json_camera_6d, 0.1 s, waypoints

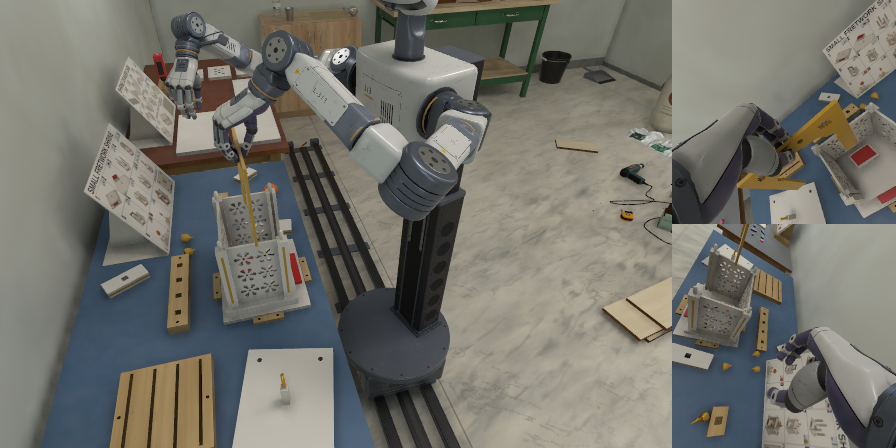R -403 -325 1222, 2 78 62, -14 62 -77, 42, tips 15 18 124, 24 75 126, 6 75 125, -10 40 66, -22 40 59. L -198 -147 871, -4 79 62, 99 -5 13, 2, tips 16 -38 124, 21 -55 126, 4 -53 125, -13 -51 122, -28 -51 109. Base. Camera 895, -1 -78 -63
{"right": {"position": [-0.403, -0.325, 1.222], "rotation": [0.991, 0.072, -0.117, -0.136, 0.620, -0.772], "gripper": 0.042, "thumb": [0.015, 0.018, 0.124], "index": [0.024, 0.075, 0.126], "middle": [0.006, 0.075, 0.125], "ring": [-0.010, 0.040, 0.066], "little": [-0.022, 0.040, 0.059]}, "left": {"position": [-0.198, -0.147, 0.871], "rotation": [-0.136, -0.617, 0.775, 0.990, -0.050, 0.134], "gripper": 0.002, "thumb": [0.016, -0.038, 0.124], "index": [0.021, -0.055, 0.126], "middle": [0.004, -0.053, 0.125], "ring": [-0.013, -0.051, 0.122], "little": [-0.028, -0.051, 0.109]}, "base": [0.000, 0.000, 0.000]}

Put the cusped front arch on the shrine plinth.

{"right": {"position": [-0.402, -0.325, 1.222], "rotation": [0.992, 0.061, -0.109, -0.123, 0.623, -0.772], "gripper": 0.043, "thumb": [0.015, 0.017, 0.124], "index": [0.023, 0.076, 0.126], "middle": [0.006, 0.075, 0.125], "ring": [-0.010, 0.040, 0.065], "little": [-0.021, 0.040, 0.057]}, "left": {"position": [-0.187, -0.166, 0.896], "rotation": [-0.138, -0.621, 0.771, 0.990, -0.075, 0.117], "gripper": 0.000, "thumb": [0.015, -0.046, 0.121], "index": [0.020, -0.050, 0.124], "middle": [0.004, -0.052, 0.124], "ring": [-0.013, -0.049, 0.122], "little": [-0.027, -0.051, 0.109]}, "base": [0.000, 0.000, 0.000]}
